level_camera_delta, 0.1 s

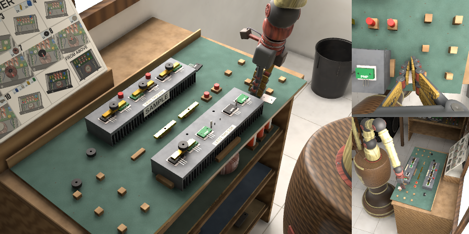R 220 856 1068, -14 99 9, 56 0 83, 4. Base. Camera 890, -1 67 74, 100 2 0

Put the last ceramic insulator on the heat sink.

R521502485499500500503 B500500500
